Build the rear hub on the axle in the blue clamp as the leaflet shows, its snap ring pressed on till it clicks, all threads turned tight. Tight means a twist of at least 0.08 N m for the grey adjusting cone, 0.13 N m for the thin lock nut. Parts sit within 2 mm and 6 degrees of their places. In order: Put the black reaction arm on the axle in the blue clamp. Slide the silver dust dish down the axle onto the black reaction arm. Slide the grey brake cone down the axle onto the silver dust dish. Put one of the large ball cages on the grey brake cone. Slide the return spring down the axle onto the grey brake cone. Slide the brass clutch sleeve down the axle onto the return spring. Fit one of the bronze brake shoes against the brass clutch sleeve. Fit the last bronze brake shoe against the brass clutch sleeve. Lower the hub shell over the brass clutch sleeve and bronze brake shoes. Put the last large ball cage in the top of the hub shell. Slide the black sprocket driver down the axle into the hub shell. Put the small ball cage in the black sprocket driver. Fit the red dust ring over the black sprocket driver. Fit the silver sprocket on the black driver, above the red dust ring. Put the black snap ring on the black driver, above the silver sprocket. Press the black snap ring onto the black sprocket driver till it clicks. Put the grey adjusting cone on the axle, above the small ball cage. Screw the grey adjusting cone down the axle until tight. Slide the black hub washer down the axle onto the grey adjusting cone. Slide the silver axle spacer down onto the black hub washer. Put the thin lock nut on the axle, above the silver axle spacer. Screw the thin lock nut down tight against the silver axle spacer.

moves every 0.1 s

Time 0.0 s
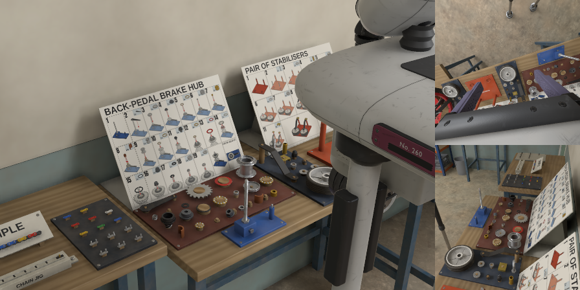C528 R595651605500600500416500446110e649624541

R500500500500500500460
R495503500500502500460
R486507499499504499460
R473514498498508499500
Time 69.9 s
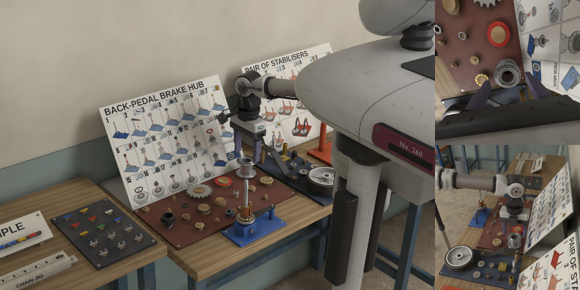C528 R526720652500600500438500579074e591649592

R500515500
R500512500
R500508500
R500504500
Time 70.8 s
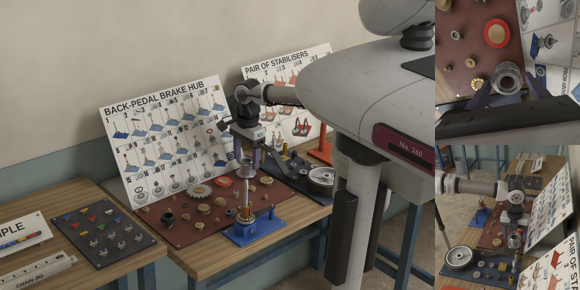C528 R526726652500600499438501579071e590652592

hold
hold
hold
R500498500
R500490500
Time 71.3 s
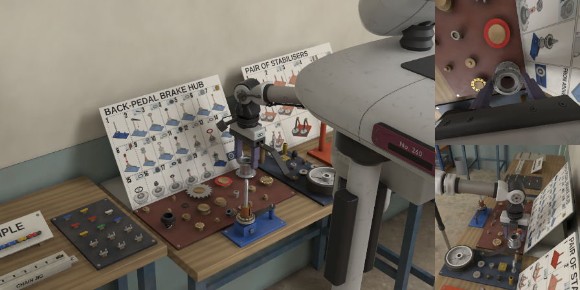C528 R526726652500600499438501579062e591652592

R500479498
R500469485
R499463471
R498463460
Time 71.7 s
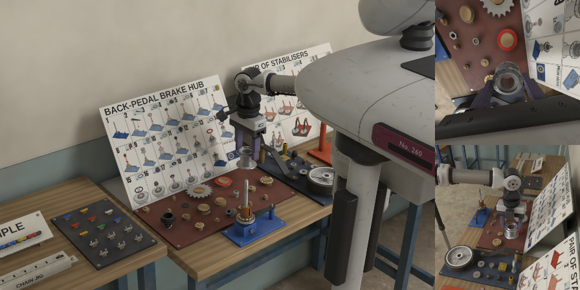C528 R525713644500600500438500579062e595645591

R498465456
R498467454
R497467454
R498466454
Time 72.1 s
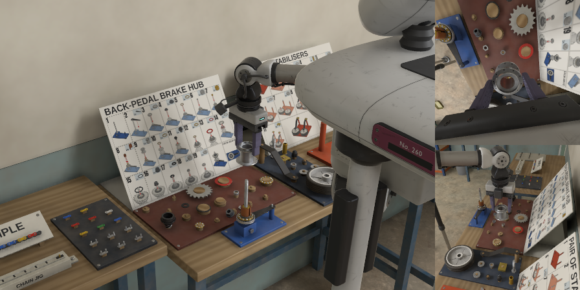C528 R524700626500600500438500579062e604635587

R498466453
R498467453499500501500
R497468454
R498469453
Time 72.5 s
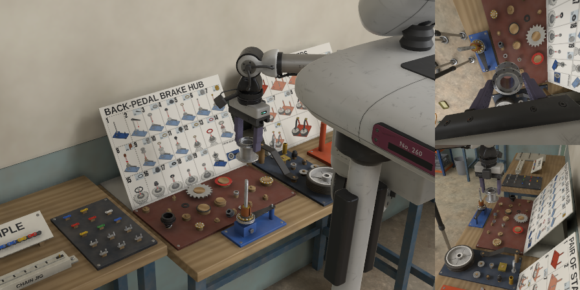C528 R523686607499600500438500578062e609626582

R497473451e506485491
R497481447e504502498
R497490447e503507501
R498503455e501504501
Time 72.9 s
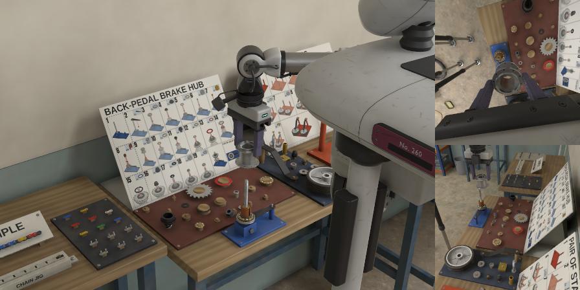C528 R522680586499600500438500578062e612624580

R498515465
R499526480
R499533493
R500536499
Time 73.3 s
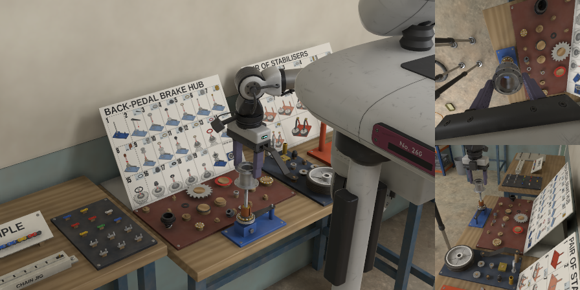C528 R522690579499600500438500579062e612628581

R500535500
R500530500
R500524500
R500513500
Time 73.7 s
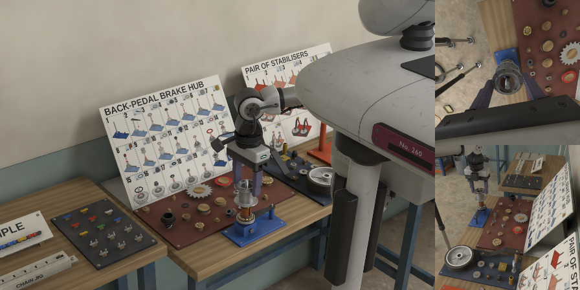C528 R522704579499600499438500579062e611633583

R500504499
hold
R500499500
hold
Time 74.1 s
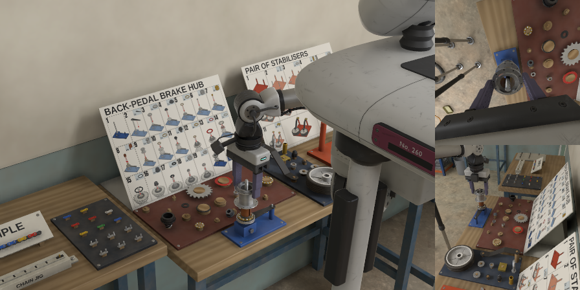C528 R522704579499600499438500579062e611634583

hold
R500500500
R501502500
R501504500501500499500
R501506500
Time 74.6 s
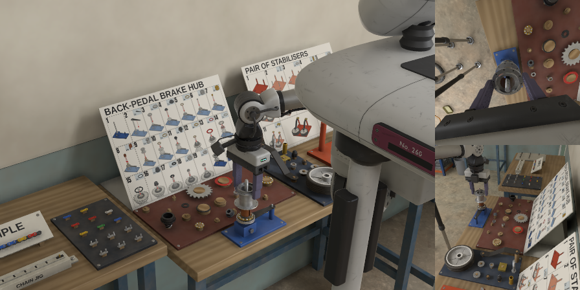C528 R522705579499600500438500579062e611634583

R500508500500500500500
R500511500
R500512500
R500512500
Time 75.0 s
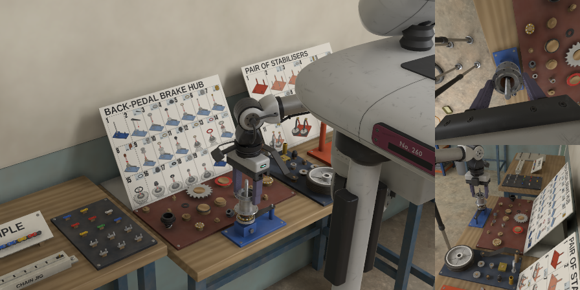C528 R522710579500600500438500579062e610637584

R500511500
R500509500
R500505500
hold
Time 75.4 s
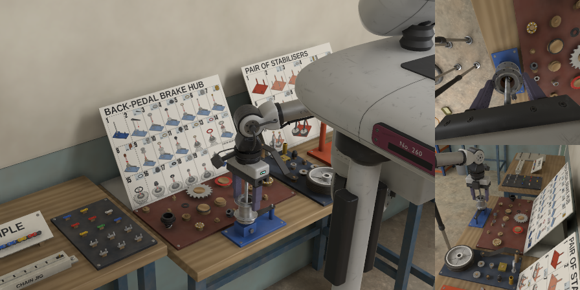C528 R522714579499600500438500579062e610638585

hold
R500500500500500500510
R500500500500500500508
hold
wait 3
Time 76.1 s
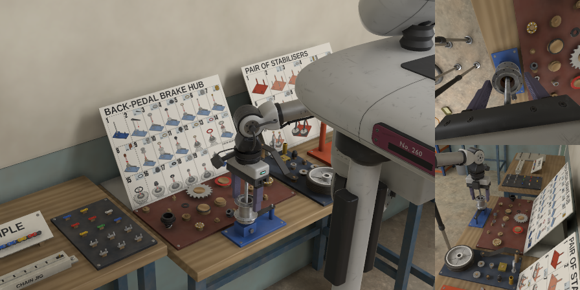C528 R522714579500600500438500579070e610638585

R500495499
R500486499
R500473501
R500460502
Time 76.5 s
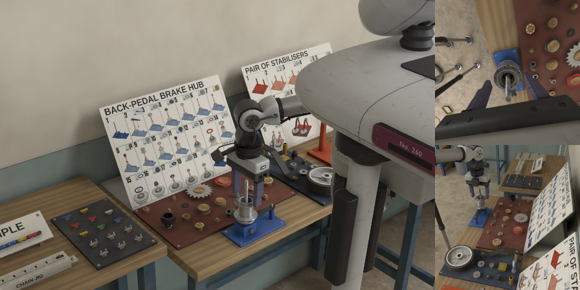C528 R522708579499600500438500579070e610636584

R503463511500500500482
R508482527
R512504540
R514518545
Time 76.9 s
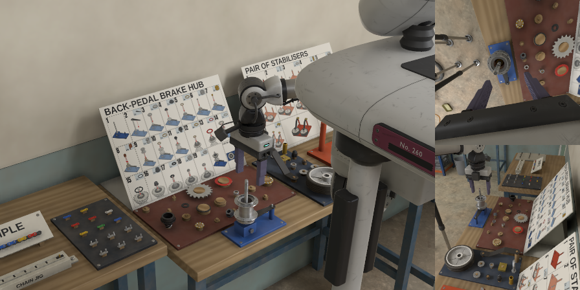C528 R525700588499600499438500578070e614633582

R514524546
R514526545
R514526545
R514526545
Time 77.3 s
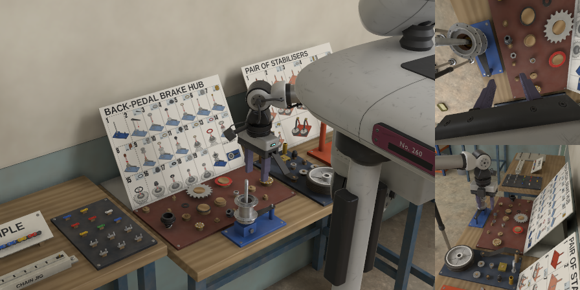C528 R531710607499600499438500579052e616640582

R513526545
R513526546
R513525545
R513525545
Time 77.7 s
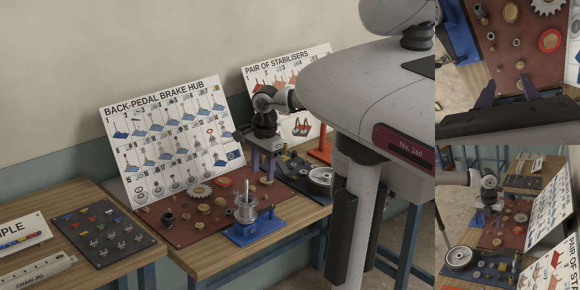C528 R536719623499600499438500579052e614647584

R511522538
R508517529
R505510518
hold
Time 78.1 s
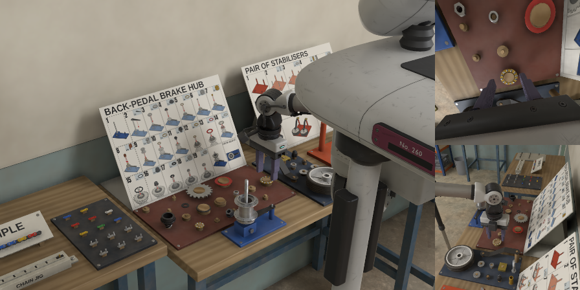C528 R540728638499600499438500579052e611652586

hold
hold
R500500500
R500501500
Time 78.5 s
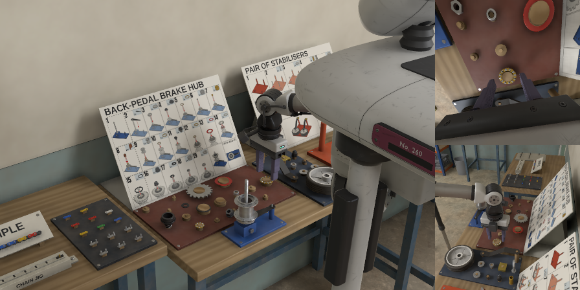C528 R540728638499600499438500579052e611652586

R500506500
R499511500
R499512500
R500509500
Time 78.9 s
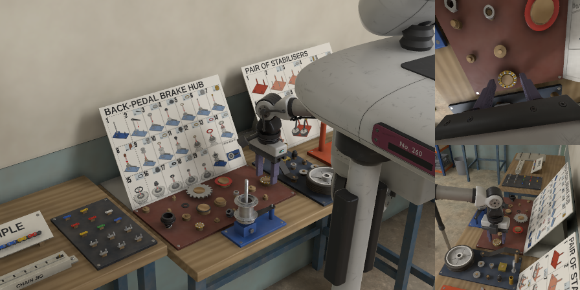C528 R540732639499600499438500579052e610653586

hold
R500501500
R500500500500500500483
hold
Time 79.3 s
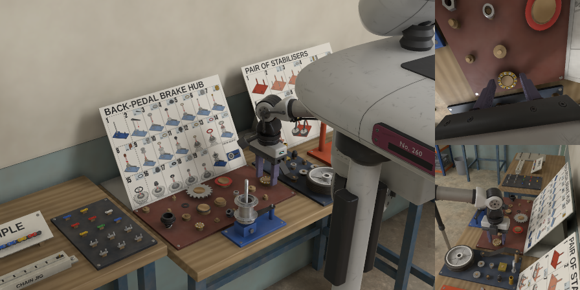C528 R540733639499600499438500579050e610654586

hold
hold
R500498500
R500490500
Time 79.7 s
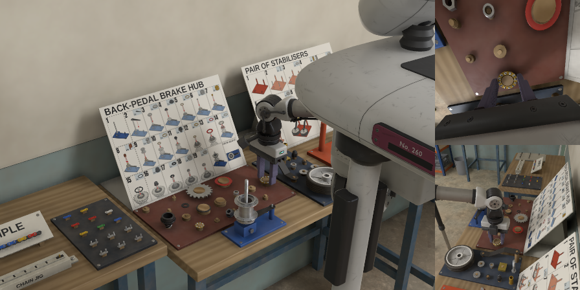C528 R540732638499600499438500579040e610654586

R499480497
R495472485
R491468470
R488468460
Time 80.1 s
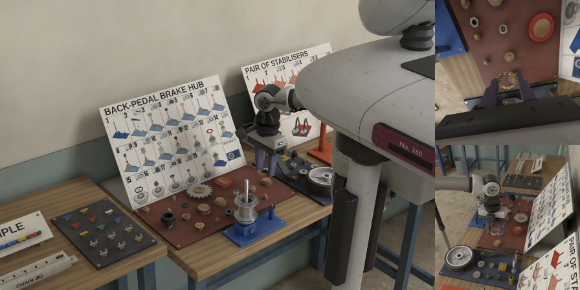C528 R538720630499600500438499579040e613648585

R487470455
R486472454e506486495
R486472454e506487495
R486473453e502484496
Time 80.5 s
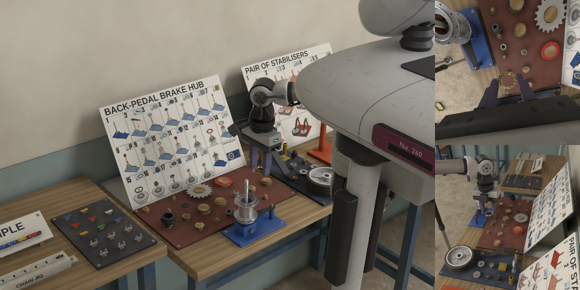C528 R532708612499600500438499578040e616641582

R486472453
R486472453
R485472453
R485472453
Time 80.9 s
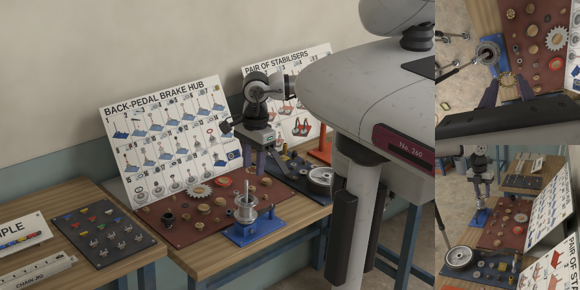C528 R526697592499600500438499578040e615633581

R486475455
R489491464
R492509475
R496525488
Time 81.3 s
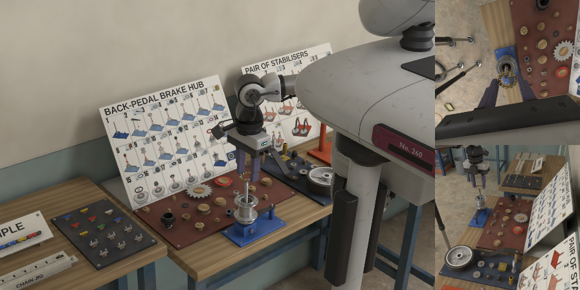C528 R522694580500600500438500579040e611628581

R498533496
R499532499
R500525500
R500514500
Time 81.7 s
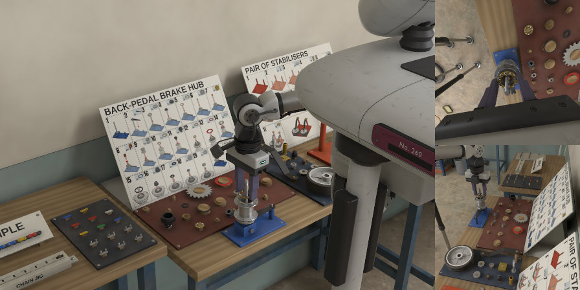C528 R521707579500600500438500579040e610634584

R500505500
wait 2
R501501500
R501503501
R501504501
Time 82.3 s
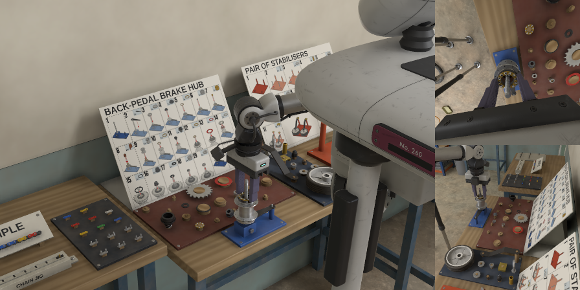C528 R522708579499600500438500578040e610635584

R500504500
R500503500
hold
hold
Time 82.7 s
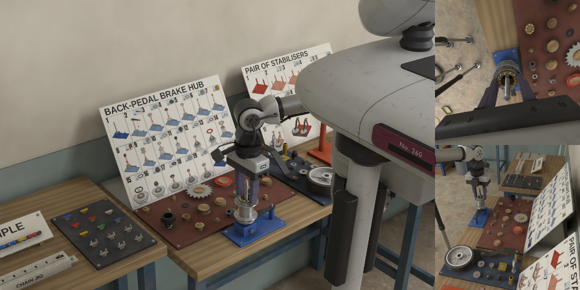C528 R522710579499600500438500578040e610636584

hold
R500500500500500500510
R500500500500500500509
hold
hold
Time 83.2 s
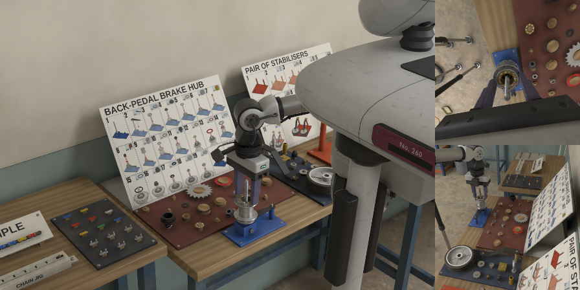C528 R522710579499600500438500578049e610636584

R500494500
R500484500
R495474500
R486468501
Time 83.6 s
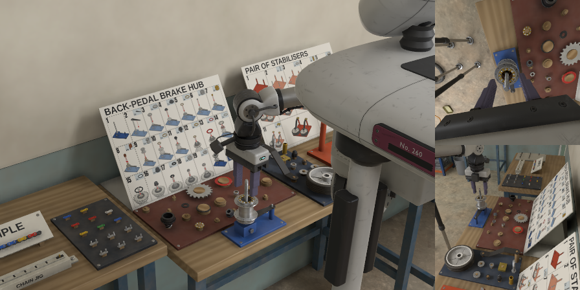C528 R520702579499600500438500579049e610633583

R473479502500500500496
R459503504
R452523504
R449529505
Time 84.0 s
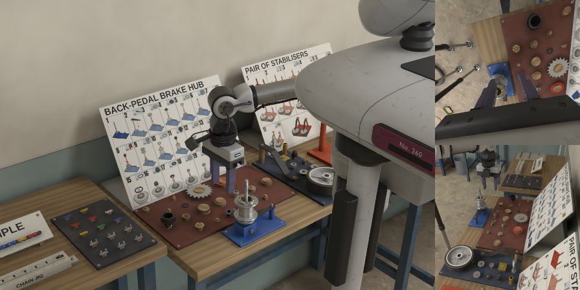C528 R506702580500600499438501579049e595632589

R449529505
R450529504
R450529504501500501500
R450529505
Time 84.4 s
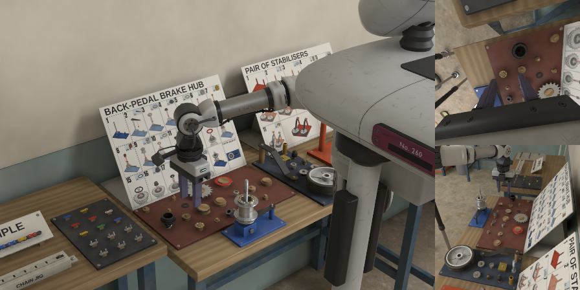C528 R483716583500600499438501579045e573640593

R456526504
R466520503
R479512502
R491506501
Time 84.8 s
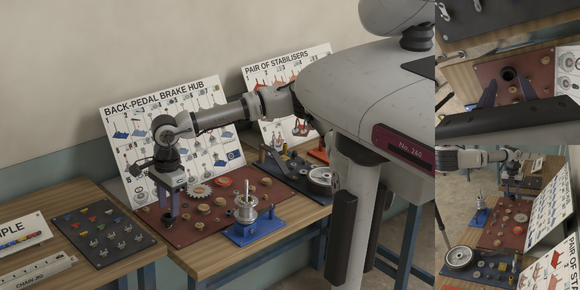C528 R471723584500600499438500579045e559646593

hold
hold
hold
R500507500
R500514500
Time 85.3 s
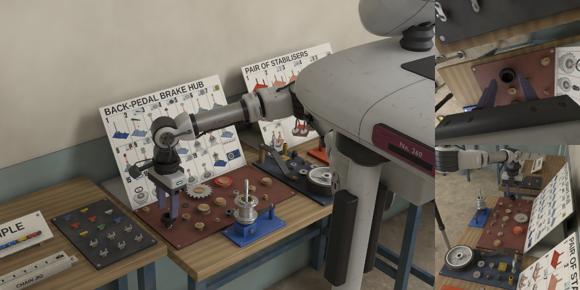C528 R471725584499600500438500579045e558646593

R500515500
R500511500
hold
R500502500
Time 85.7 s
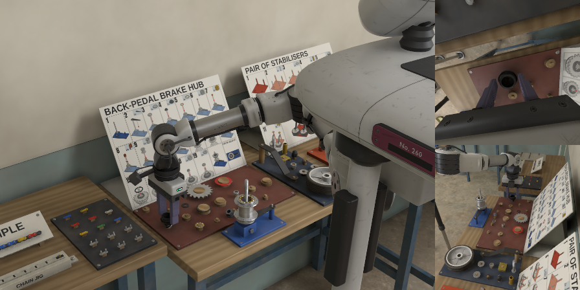C528 R471729584499600499438500579045e558649593

hold
R500500500500500499483
hold
hold
hold
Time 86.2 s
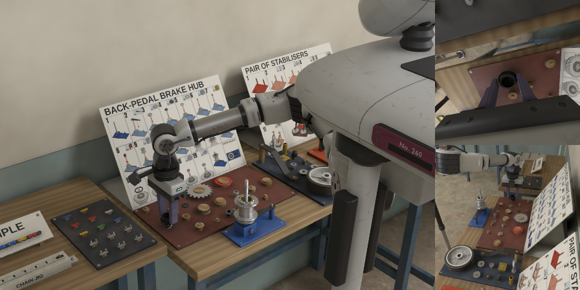C528 R471729584500600499438501579034e557649593

hold
hold
R500495500
R500485500
R506473501
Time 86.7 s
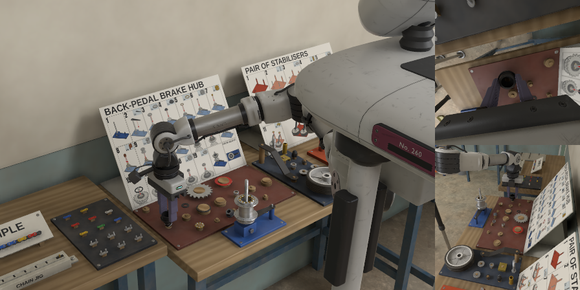C528 R471727584500600499438501579034e558647593

R516463501
R528461501
R538464501499500500500
R545469502
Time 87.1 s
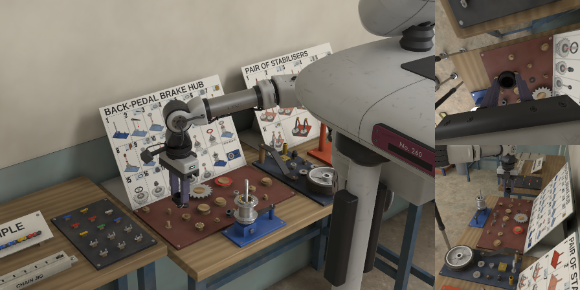C528 R481711584500600500438500579034e569638593

R547470502
R547470501
R546469501
R546470501e548487487
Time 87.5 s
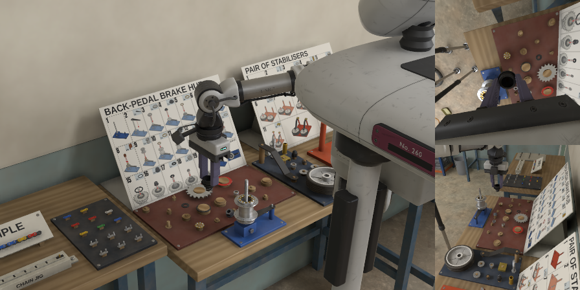C528 R500699585499600500438500579034e590631589

R547470502e547490485
R541474502e541490484
R531480501e530491486
R519489500e518496491
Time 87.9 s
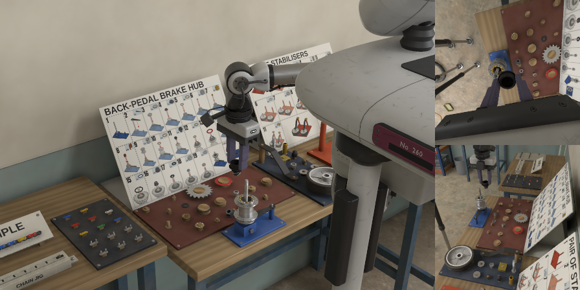C528 R517688585499600500438500579034e606627583

R508495501
R502499500
hold
hold
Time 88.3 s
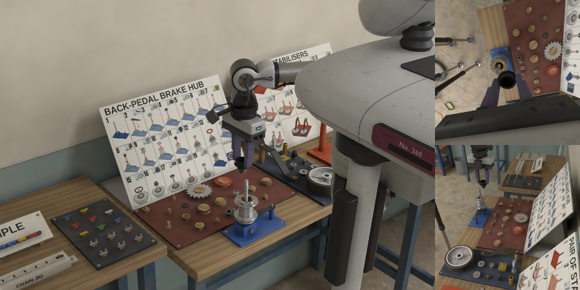C528 R519687585500600499438500579034e608626582

R503500493
R506501486
R507502484
R506504487
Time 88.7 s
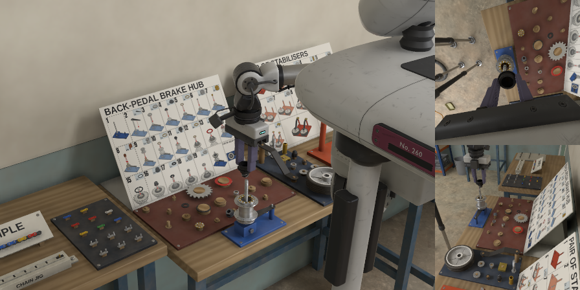C528 R521688580500600500438500579034e610626581

R503505493
R501507497
R500510499
R500514500
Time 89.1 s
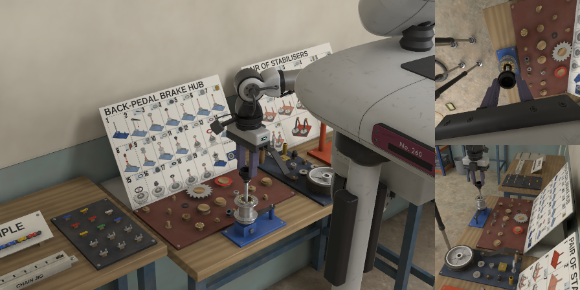C528 R522691579500600500438500579034e611627581

R500523500
R500530500
R500533500
R500530500
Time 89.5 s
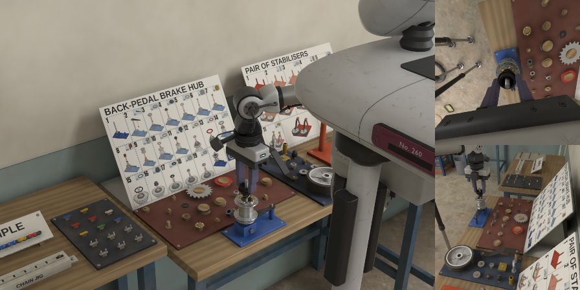C528 R521704579500600499438500579034e610632583

R500522500
R500513500
hold
R500501500
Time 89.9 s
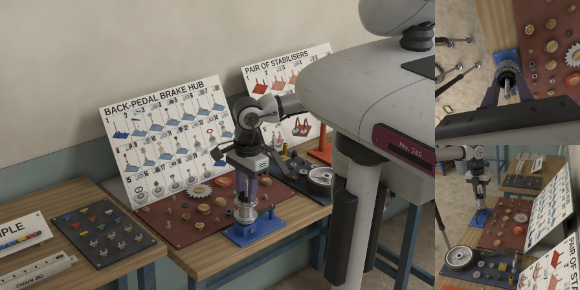C528 R521709579500600499438500579034e610635584

hold
hold
R500500500500500500510
R500500500500500500509
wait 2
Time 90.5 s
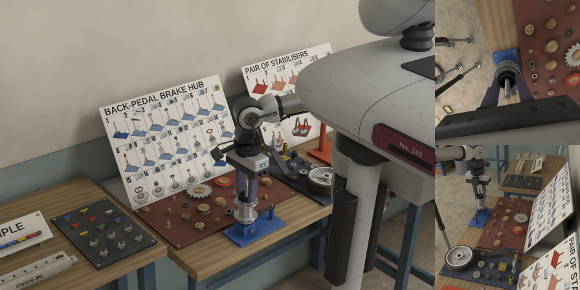C528 R521709579500600500438500579041e610635584

hold
hold
R500495500
R500485500
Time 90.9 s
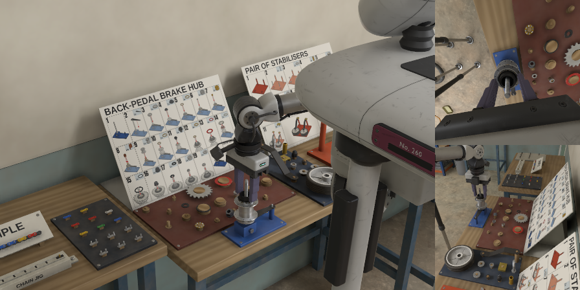C528 R521707579500600499438500579043e610635584

R499471500
R499458500
R489464501500500500493
R472486502
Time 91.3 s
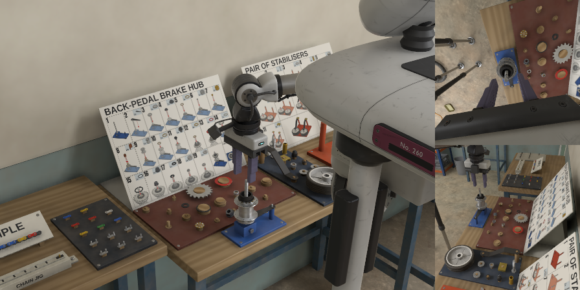C528 R519693579499600500438500579043e609628582

R462513503
R464534503
R470544502
R472547502501500501500
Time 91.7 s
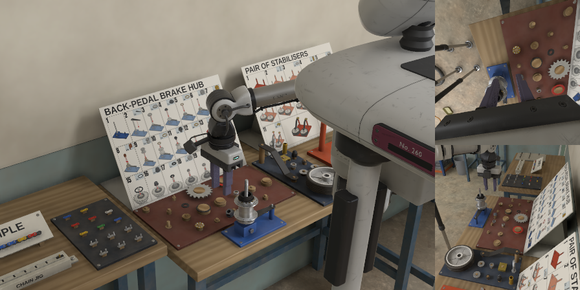C528 R504707580500600499438501579036e594633589

R472548502
R472548502
R476542502
R482532501
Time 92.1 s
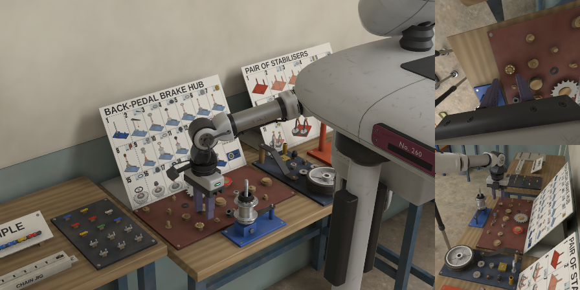C528 R493725581500600499438500579036e581643593

R489519500
R495508500
hold
R500500500
hold
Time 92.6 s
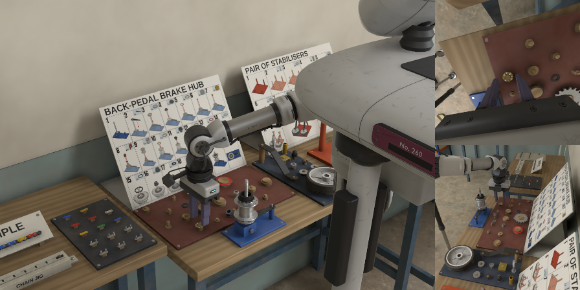C528 R491728581499600500438500579036e577646594

R500503500
R500509500
R500512501500500499500
R500510501
